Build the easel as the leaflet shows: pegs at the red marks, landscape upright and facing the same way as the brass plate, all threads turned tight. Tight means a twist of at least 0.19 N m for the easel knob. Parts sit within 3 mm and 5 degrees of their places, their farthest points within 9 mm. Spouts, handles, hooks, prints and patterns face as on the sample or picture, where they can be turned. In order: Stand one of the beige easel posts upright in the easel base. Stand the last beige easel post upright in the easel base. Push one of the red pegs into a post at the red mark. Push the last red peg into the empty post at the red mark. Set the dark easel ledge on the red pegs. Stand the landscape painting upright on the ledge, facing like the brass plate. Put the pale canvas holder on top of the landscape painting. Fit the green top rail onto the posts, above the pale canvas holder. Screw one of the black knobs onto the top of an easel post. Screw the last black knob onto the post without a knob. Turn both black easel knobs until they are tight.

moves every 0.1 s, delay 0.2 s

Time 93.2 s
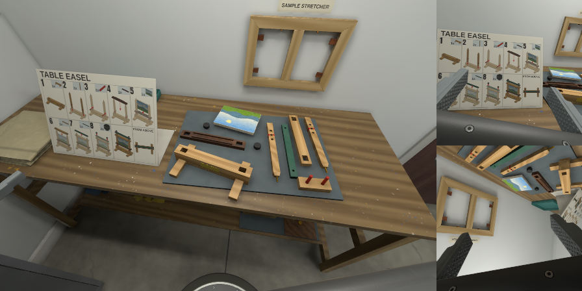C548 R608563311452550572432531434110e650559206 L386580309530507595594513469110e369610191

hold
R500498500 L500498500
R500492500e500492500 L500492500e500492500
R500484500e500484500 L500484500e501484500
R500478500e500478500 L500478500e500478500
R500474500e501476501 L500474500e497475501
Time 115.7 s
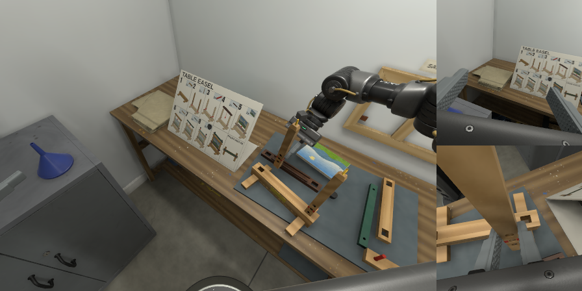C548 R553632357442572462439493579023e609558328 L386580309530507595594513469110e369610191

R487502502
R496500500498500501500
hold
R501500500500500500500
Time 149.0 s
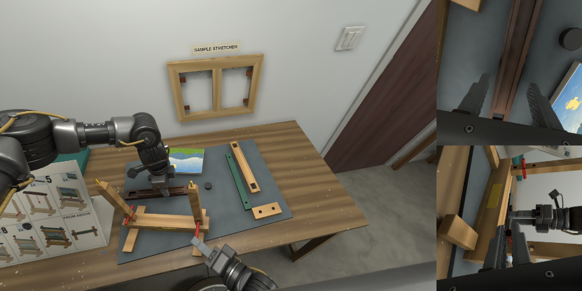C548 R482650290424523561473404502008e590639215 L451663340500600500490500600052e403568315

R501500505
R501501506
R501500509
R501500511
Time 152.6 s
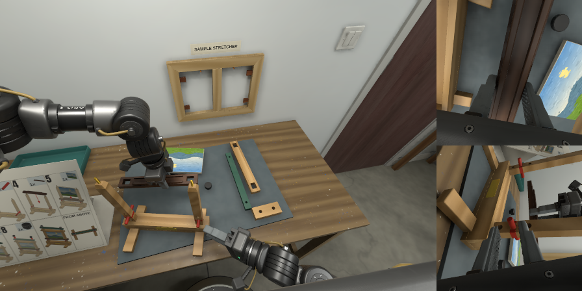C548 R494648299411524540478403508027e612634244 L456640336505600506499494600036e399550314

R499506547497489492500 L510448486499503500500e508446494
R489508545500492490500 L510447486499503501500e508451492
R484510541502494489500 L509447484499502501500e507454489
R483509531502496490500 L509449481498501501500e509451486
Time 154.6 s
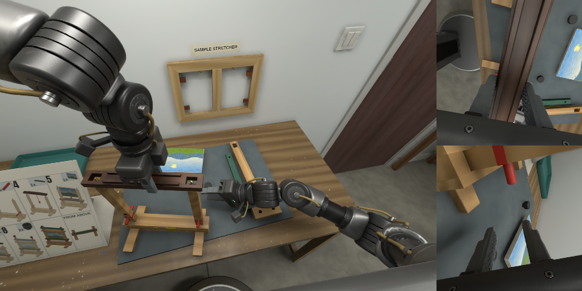C548 R489654329413543522456410504036e605628285 L464598307500600499504501600036e406507305

L500515499
L500524500
L500534500
L500541500e506532515
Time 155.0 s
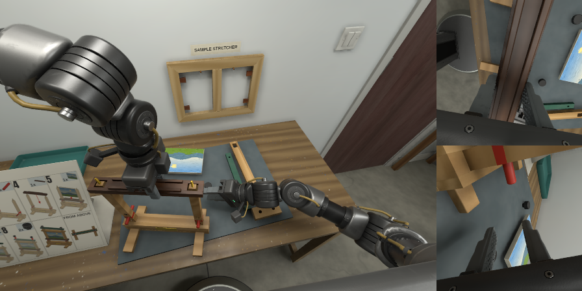C548 R489654329413543522456410504036e605628285 L464607307500600499504501600036e407515310

L500544500e507533514
L500545500
L500546500
L500545500
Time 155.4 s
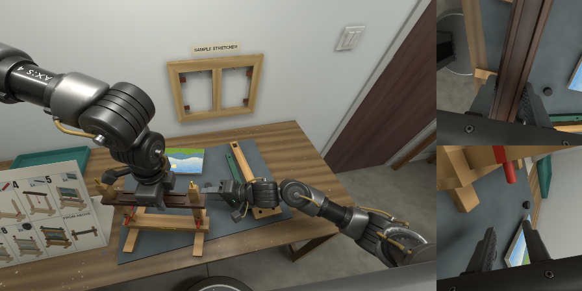C548 R489654329413543522456410504036e605628285 L464626307500600499504501600036e410529316

L500542500
L500533499
L500523499
L500514500
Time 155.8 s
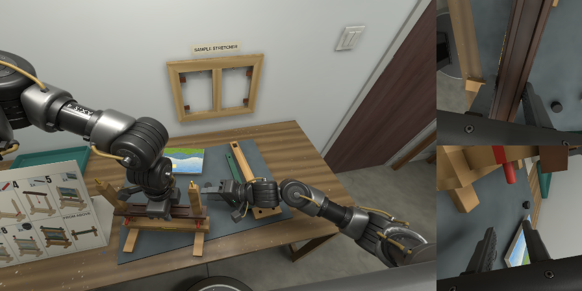C548 R489654329413543522456410504036e605628285 L464644307500600499504501600036e412546319

L500509500
L500505500
hold
L500501500500501500500
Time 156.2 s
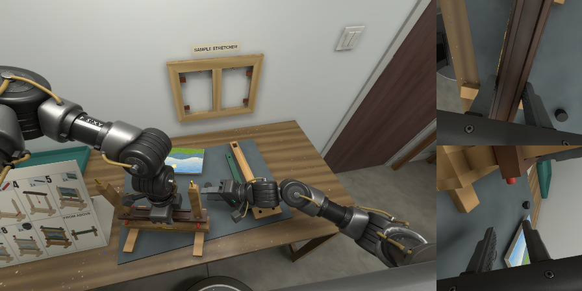C548 R489654329413543522456410504036e605628285 L464648307500600499505501600036e412550319

hold
hold
L500501499500500500517
Le502499500
Re500499500
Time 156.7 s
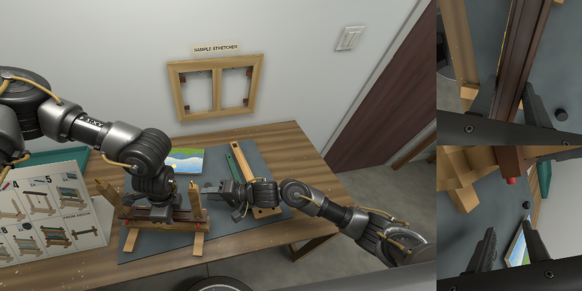C548 R489654329413543522456410504036e605628285 L464648307500600500505500600036e412550319

hold
hold
hold
R500500502500499500500 L500498500
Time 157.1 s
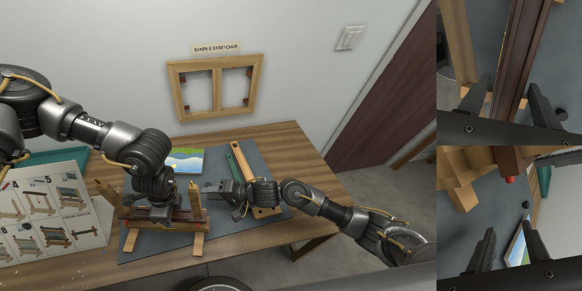C548 R488654329412543522457410504036e605627285 L464648307500600500505500600053e412549319

R499501513499497499500 L500488500
R499501527498495499500 L500477502
R498501540497493498500 L503473514498500498500
R497502548497492498500 L506475527496499496500
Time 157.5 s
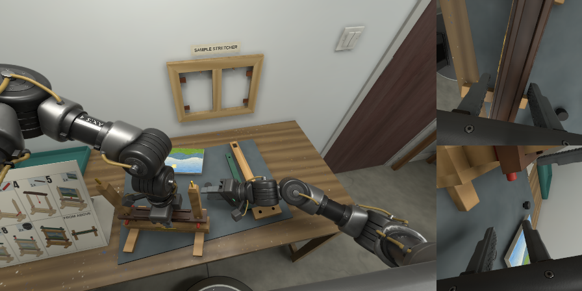C548 R488655331412544520456410504036e604627288 L464647307500600500505500600053e412548319

R497502552497493498500 L505482540496499495500
R497502553497494497500 L500489549496499494460e487493495
R497501554498495497500 L494497552496499493460e487500496
R498501550499497498500 L488505551497499492460e487508497
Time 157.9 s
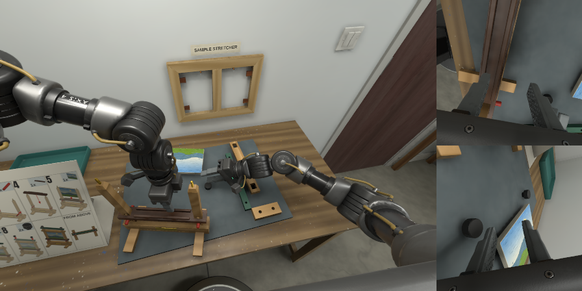C548 R487655350412546509454411503036e596619304 L465637317504600496504504600053e408541317

R499501542500499498500 L483511550498499491466e486513497
R499502530 L479515548499499491500e489517498
R500500517500500498500 L479518547500499490500e494521499
R501500506 L480521545501499489500e497521501
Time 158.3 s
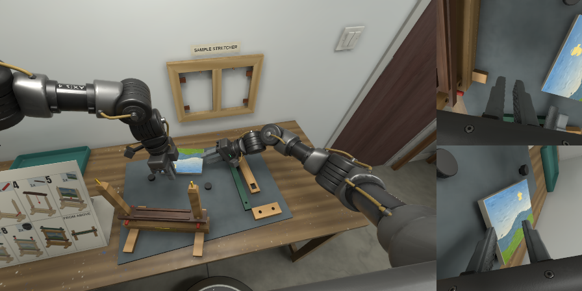C548 R487655373413549503451413502036e580605321 L460638342518598490504510599000e402544316

L479525542502499488500
L479527541503499488500
L479530540504499487500
L480530537505499487500
